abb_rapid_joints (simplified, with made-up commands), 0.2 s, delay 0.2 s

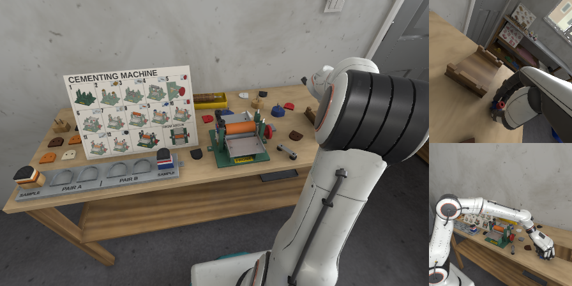R joints 32 18 99 -57 56 66, 536 -413 21, 1 0 -100, 3 -100 0, 20, tips 21 43 177, 34 83 178, 9 86 178, -14 57 93, -30 56 84. Torso joints 320. Base. Head -10 46. Camera 21 141 589, 69 -12 -72, -17 -99 0
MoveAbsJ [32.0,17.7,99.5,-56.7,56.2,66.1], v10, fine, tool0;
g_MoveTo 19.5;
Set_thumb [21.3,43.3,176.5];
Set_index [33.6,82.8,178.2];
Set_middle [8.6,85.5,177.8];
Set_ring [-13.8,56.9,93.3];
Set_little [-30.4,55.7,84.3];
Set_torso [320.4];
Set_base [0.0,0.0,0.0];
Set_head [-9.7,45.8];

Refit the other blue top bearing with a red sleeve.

MoveAbsJ [31.4,16.3,99.2,-56.4,58.1,64.6], v80, fine, tool0;
g_MoveTo 2.9;
Set_thumb [22.4,57.3,173.5];
Set_index [32.6,76.8,176.2];
Set_middle [8.6,80.6,175.8];
Set_ring [-13.7,56.9,86.2];
Set_little [-29.1,57.1,78.7];
Set_base [-0.2,0.2,0.0];
Set_head [-9.6,45.8];
